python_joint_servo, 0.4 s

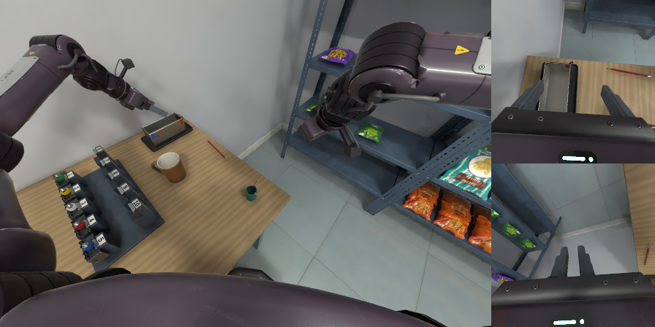R joints 129 40 -112 116 -72 -1 133, 532 -146 205, 50 0 -86, -45 85 -26, 16. L joints 97 57 -87 53 -70 21 -126, 671 432 169, 48 -37 -79, -60 -80 0, 98. Torso joints 655. Base. Head 7 51. Camera 132 11 540, 62 7 -78, 12 -99 0
right.servo_j([2.247, 0.699, -1.952, 2.019, -1.264, -0.023, 2.316])
right.gripper.move(0.016)
left.servo_j([1.687, 0.995, -1.512, 0.919, -1.216, 0.374, -2.198])
left.gripper.move(0.098)
torso.move(0.655)
base.move(0.000, 0.000, 0.000)
head.move(0.118, 0.887)

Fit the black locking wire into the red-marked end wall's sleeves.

finish()
